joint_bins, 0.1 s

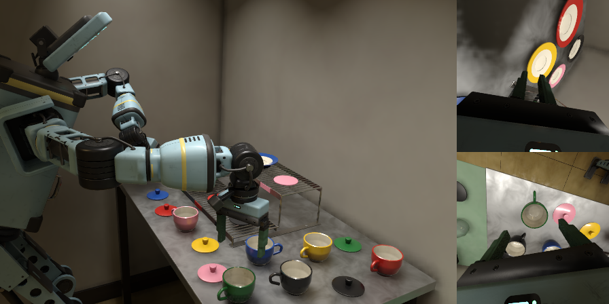R joints 127 80 -104 62 92 -91 -45, 422 -699 161, 0 0 -100, -46 89 0, 100. L joints 124 9 -122 113 57 -91 50, 488 90 81, 59 35 -73, 63 36 69, 23. Torso joints 435. Base. Camera -9 -1395 666, 46 83 -32, 88 -48 3

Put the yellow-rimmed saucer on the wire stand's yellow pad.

128 128 128 128 128 128 128 231 127 128 127 128 126 129 127 53 128 128 128 128
